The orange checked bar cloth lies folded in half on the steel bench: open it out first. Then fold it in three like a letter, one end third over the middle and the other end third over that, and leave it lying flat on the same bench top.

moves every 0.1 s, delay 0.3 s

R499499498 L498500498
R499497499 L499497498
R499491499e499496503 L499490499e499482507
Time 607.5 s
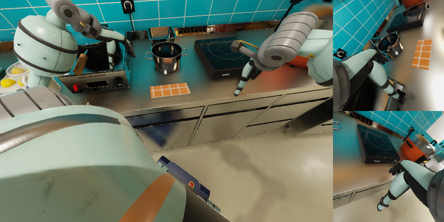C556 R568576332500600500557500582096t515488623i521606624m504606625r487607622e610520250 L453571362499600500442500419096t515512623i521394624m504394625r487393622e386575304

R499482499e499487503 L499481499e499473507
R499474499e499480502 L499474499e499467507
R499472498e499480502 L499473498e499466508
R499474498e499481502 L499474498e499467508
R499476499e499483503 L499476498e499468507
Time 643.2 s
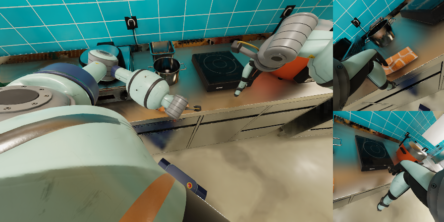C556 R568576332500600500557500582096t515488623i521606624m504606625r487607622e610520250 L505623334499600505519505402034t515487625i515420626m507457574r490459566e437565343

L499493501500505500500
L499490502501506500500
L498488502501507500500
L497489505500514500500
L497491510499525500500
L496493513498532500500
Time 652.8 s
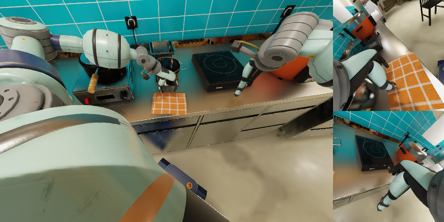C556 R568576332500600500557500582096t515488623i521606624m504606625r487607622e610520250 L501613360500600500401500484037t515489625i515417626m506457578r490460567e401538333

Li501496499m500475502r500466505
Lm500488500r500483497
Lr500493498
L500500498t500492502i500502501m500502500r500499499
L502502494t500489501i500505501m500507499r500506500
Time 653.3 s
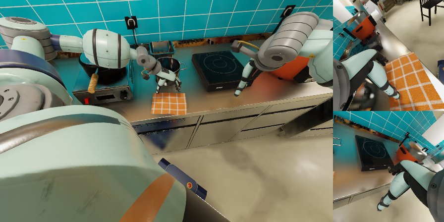C556 R568576332500600500557500582096t515488623i521606624m504606625r487607622e610520250 L501613360500600500401500484096t515512623i521394624m504400626r488400623e401538333

L505505490t500490501i500508501m500510499r500510500
L504504492t499494500i500506500m500510500r500505500
L501502496t499497500i500505500m500505500r500505500
Li500505500m500503500r500504500
Lt500494501i500503501
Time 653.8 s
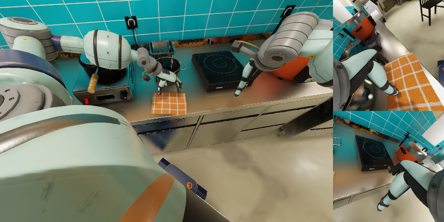C556 R568576332500600500557500582096t515488623i521606624m504606625r487607622e610520250 L502615358500600500401500484086t516502624i521400625m504401625r488401622e401538334

Lt500499500i500502500
Lt500501500
hold
hold
L496515492498509499500
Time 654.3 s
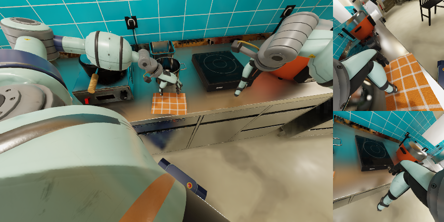C556 R568576332500600500557500582096t515488623i521606624m504606625r487607622e610520250 L503615358500600500401500484075t515497624i521408626m504407625r488407621e402539334

L492532485497517498500
L493533487497515498500
L497521493
L499514497500502500500
L499512498
L499508498500500500500
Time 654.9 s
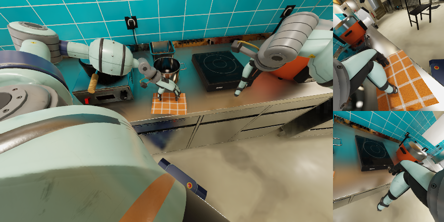C556 R568576332500600500557500582096t515488623i521606624m504606625r487607622e610520250 L501625354502600496400502500076t515499624i521407625m504407625r488407621e403542335

hold
hold
L498504498
Lt500499500
Lt500498500
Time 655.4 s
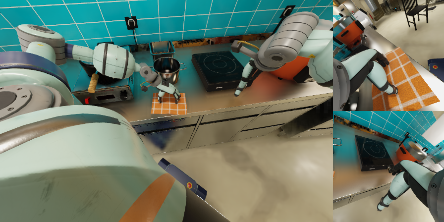C555 R568576332500600500557500582096t515488623i521606624m504606625r487607622e610520250 L501629354502600496400502502078t515500624i521407625m504407625r488407621e405543336

Lm499500501
L494505498500507500500
L490505498499517500500t500498501
L487505497499524500500
L486505497499527500500m500502501
L485505498499527500500m501502500
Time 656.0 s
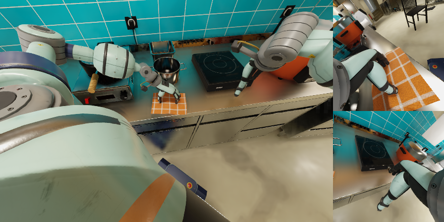C555 R568576332500600500557500582096t515488623i521606624m504606625r487607622e610520250 L501629354502600496400502505077t516499624i521407625m504406625r488407621e405544336

L485505498499526500500
L488505498499527500500t499501500m501502500
L494505498499529500500
L497505498499530500500
L498504498499529500500t498500500
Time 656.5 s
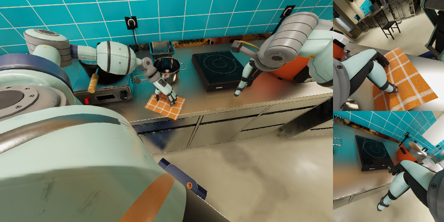C555 R568576332500600500557500582096t515488623i521606624m504606625r487607622e610520250 L495629354500600496412502548075t516497625i521407625m504407625r488407621e407546337

L498504499499529500500t497499500e538508515
L499504498499530500500e541507515
L499504498499530500500e540506513
L498504498499529501500t497497500m500499501
L498504499499522501500
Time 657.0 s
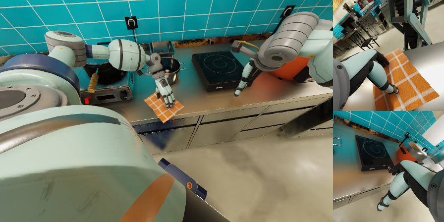C556 R568576332500600500557500582096t515488623i521606624m504606625r487607622e610520250 L493629354498600497446502584078t516500625i521407625m504409625r488407621e417549342

hold
Lt498497500
Lm501499500
hold
hold
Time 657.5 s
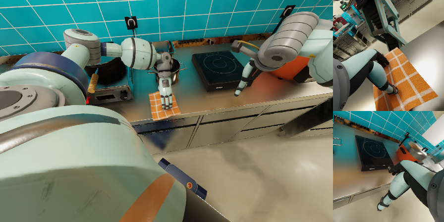C556 R568576332500600500557500582096t515488623i521606624m504606625r487607622e610520250 L494629354497600497483502599077t515500624i521407625m504408625r488407621e427549345

Lt499497500
L501504499m500499501
L510504500
L520504502500501500500
L524504503t500497500
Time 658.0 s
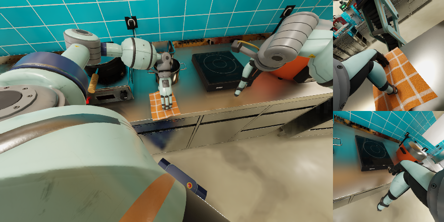C556 R568576332500600500557500582096t515488623i521606624m504606625r487607622e610520250 L494629354496600498483502599077t514499624i521407625m505408625r488407621e427549345

L522504501m499500500
L514504496t500498500m498500500
L505504492
Lt499499501
L498502496
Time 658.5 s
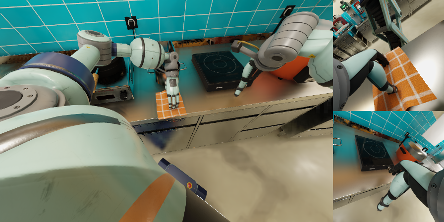C556 R568576332500600500557500582096t515488623i521606624m504606625r487607622e610520250 L504629355497600497484502599075t515497624i521407625m505407625r488407621e435551347

L498496498
L498488499
L499477500t501499500
L499473499t501501500m501500500e509490503
L498482498
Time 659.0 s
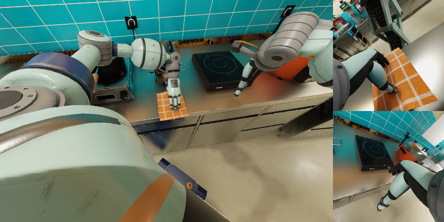C556 R568576332500600500557500582096t515488623i521606624m504606625r487607622e610520250 L504628353496600498484502599076t514498625i521407625m503407625r488407621e436551347

Lm501501500
hold
L500500499
hold
L499499498t500501500i500501500r500501500
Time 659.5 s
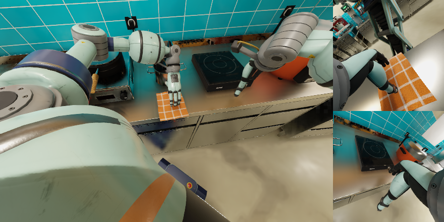C556 R568576332500600500557500582096t515488623i521606624m504606625r487607622e610520250 L504621353496600498484502599076t515498625i521407625m504407625r488407621e434547347

L499497489505500501500t500498500i500504500m500504500r500504500
L498494478511500501500t500494500i500507500m500507500r500508500
L498492470515500501500t500490500i500510500m500510500r500510500
L499492467515500501500t500490500i500510500m500511500r500511500
L499493467515500501500t500491500i500511500m500511500r500510500
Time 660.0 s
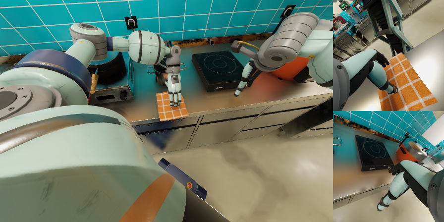C556 R568576332500600500557500582096t515488623i521606624m504606625r487607622e610520250 L504620351495600502484497599073t515497625i521410625m504410625r488410621e433546347

L499493468515501501500t500491500i500511500m500511500r500510500
L499493468515501501500t500491500i500505500m500505500r500505500e510492503
L499493468516501501500t500500499r500504500e515492504
L500499473516500502500t501488498i500508499m500505499e521494506
L501507480515500503500t500499500i500503500m500502500e527501506
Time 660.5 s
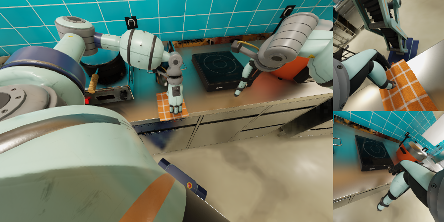C556 R568576332500600500557500582096t515488623i521606624m504606625r487607622e610520250 L504617336494595530485470594041t515483625i521427625m504427626r488427622e427541346

L501513486515500503500t500497500i500502500m500502500
L502511489516500502500i500498500m500499500
L500516488516500503500
L500515487516500503500i500499500
L500510490512500502500
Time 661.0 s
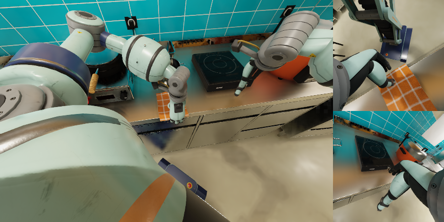C556 R568576332500600500557500582096t515488623i521606624m504606625r487607622e610520250 L504618326492583555487444582031t515477624i521431625m504430625r488429622e435539348

hold
hold
hold
hold
hold
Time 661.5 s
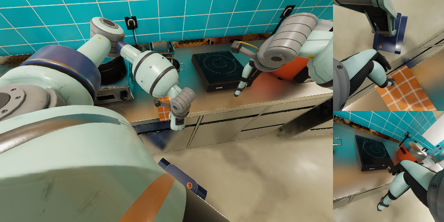C556 R568576332500600500557500582096t515488623i521606624m504606625r487607622e610520250 L504623323489570570489429570032t515476624i521430625m504430625r488429622e448544349

hold
hold
hold
L500505502
L500510504500499500500
